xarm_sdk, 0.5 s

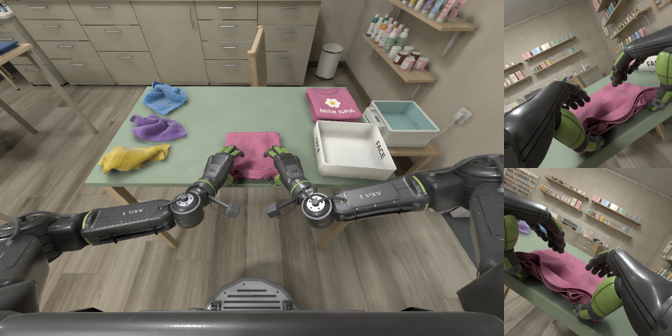R 475 -58 40, 58 33 -75, 75 15 64, 67, tips 15 6 124, 21 88 125, 4 88 125, -13 89 121, -28 90 109. L 474 44 41, 56 -36 -74, -75 16 -64, 67, tips 15 -6 124, 21 -88 125, 4 -88 125, -13 -89 122, -27 -89 109. Base. Head 0 52. Camera 97 0 521, 62 0 -79, 0 -100 0
right.set_servo_cartesian([475.0, -57.8, 40.0, 139.2, -9.5, 109.1])
right.set_gripper_position(596)
right.move_thumb(15.4, 5.7, 124.3)
right.move_index(21.2, 87.9, 125.2)
right.move_middle(3.8, 88.2, 125.2)
right.move_ring(-12.5, 88.7, 121.5)
right.move_little(-27.8, 90.3, 108.9)
left.set_servo_cartesian([474.2, 44.4, 41.2, -139.2, -10.4, -111.1])
left.set_gripper_position(596)
left.move_thumb(15.2, -5.6, 124.4)
left.move_index(21.3, -88.2, 125.1)
left.move_middle(3.7, -87.6, 125.1)
left.move_ring(-12.8, -88.5, 121.7)
left.move_little(-26.9, -88.9, 109.3)
base.move(0.0, 0.0, 0.0)
head.move(-0.1, 51.9)

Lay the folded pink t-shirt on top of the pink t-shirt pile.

right.set_servo_cartesian([479.9, -59.5, 39.0, 140.1, -9.3, 108.9])
right.set_gripper_position(598)
right.move_thumb(15.1, 5.0, 124.3)
right.move_index(21.2, 88.5, 125.2)
right.move_middle(3.8, 88.5, 125.2)
right.move_ring(-12.5, 89.0, 121.5)
right.move_little(-27.8, 90.5, 109.0)
left.set_servo_cartesian([478.4, 44.8, 40.8, -139.9, -10.4, -111.0])
left.set_gripper_position(602)
left.move_thumb(15.2, -5.0, 124.4)
left.move_index(21.3, -88.4, 125.1)
left.move_middle(3.7, -87.8, 125.1)
left.move_ring(-12.7, -89.1, 121.6)
left.move_little(-27.1, -90.5, 109.2)
